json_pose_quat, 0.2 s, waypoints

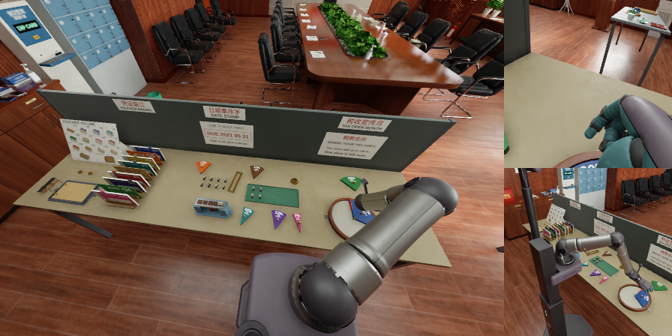R 551 -424 906, 46 -10 -88, 3 -99 13, 24, tips 15 20 124, 15 75 125, 6 44 74, -10 40 66, -21 40 59. Base. Head 8 51. Camera 13 163 1757, 62 9 -78, 14 -99 0
{"arm": {"position": [0.551, -0.424, 0.906], "rotation": [0.062, 0.970, 0.031, 0.233], "gripper": 0.024, "thumb": [0.015, 0.020, 0.124], "index": [0.015, 0.075, 0.125], "middle": [0.006, 0.044, 0.074], "ring": [-0.010, 0.040, 0.066], "little": [-0.021, 0.040, 0.059]}, "base": [0.000, 0.000, 0.000], "head": [0.139, 0.890]}

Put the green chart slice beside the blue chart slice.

{"arm": {"position": [0.554, -0.425, 0.904], "rotation": [0.061, 0.970, 0.031, 0.231], "gripper": 0.025, "index": [0.015, 0.074, 0.125]}, "base": [0.049, -0.018, -0.002], "head": [0.137, 0.890]}
